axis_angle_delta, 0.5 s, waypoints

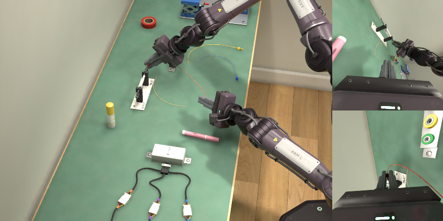R 391 -730 62, 52 -52 -68, -48 48 -74, 8. L 359 -450 80, 10 -96 -25, -40 -27 88, 0. Camera 1205 608 1305, -40 -61 -69, -83 55 0

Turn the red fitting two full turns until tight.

right position: 0.1 -0.1 0.0; rotation: 0.71 0.71 0.00 21.3; gripper: 0.0
left position: 0.0 0.0 0.0; rotation: 0.12 -0.51 -0.85 0.2; gripper: 0.3
